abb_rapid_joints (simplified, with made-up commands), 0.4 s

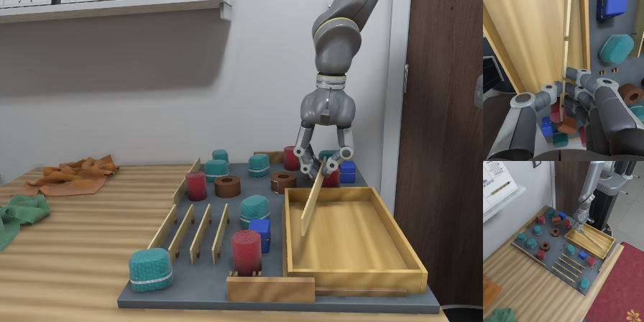R joints -19 29 -1 120 -12 30 20, 521 137 140, 9 -1 -100, 99 -10 9, 0, tips 0 -12 175, 30 9 178, 0 9 177, -30 9 178. Torso joints 809. Camera 504 932 423, 23 -92 -31, -97 -22 -6
MoveAbsJ [-19.1,29.2,-1.2,120.2,-11.9,29.9,19.9], v10, fine, tool0;
g_MoveTo 0.0;
Set_thumb [0.0,-11.6,175.3];
Set_index [30.3,9.3,177.7];
Set_middle [0.0,9.4,177.4];
Set_ring [-30.3,9.2,178.0];
Set_torso [809.4];

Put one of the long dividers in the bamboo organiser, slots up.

MoveAbsJ [-21.2,33.8,-0.7,119.4,-11.6,25.3,21.6], v150, fine, tool0;
Set_thumb [0.0,15.8,159.8];
Set_index [30.3,-5.6,170.8];
Set_middle [0.0,-4.4,170.9];
Set_ring [-30.3,-6.5,171.1];
